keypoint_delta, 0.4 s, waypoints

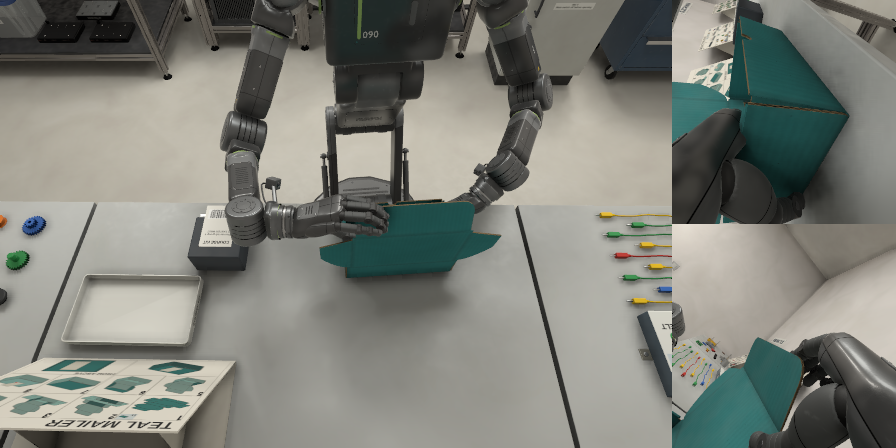R 48 645 373, 81 57 -14, 59 -80 11, 67, tips 21 7 125, 20 90 125, 4 88 125, -12 89 122, -27 90 109. L 249 868 460, -10 80 -59, 99 11 -2, 29, tips 15 -24 124, 21 -69 125, 4 -69 126, -12 -69 122, -28 -71 109. Base. Camera 1740, -1 86 51, 100 2 0

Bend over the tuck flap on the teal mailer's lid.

R501526511496498477500508534t486496499i503495501m500500500r500500500l500500501 L500507502505498496496498497t500500500i500500500r500500500l500500500 B500500500
